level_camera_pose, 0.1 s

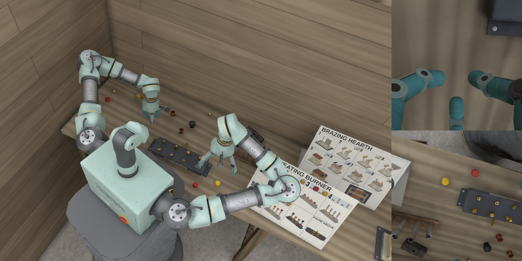R 200 1074 625, 0 100 0, -77 0 64, 142, tips 0 -82 147, 71 41 147, -71 41 147. L -102 1282 983, 0 100 -1, 14 -1 -99, 30, tips 0 23 147, 20 -11 147, -20 -11 146. Base. Camera 2232, 8 81 58, 99 -10 0
R550768406500600500423500564142t500500500i500500500m500500500 L474821496500600499514499401030t500500500i500500500m500500500 B500500500

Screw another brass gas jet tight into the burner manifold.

L463821508500600500549501413030i501500500
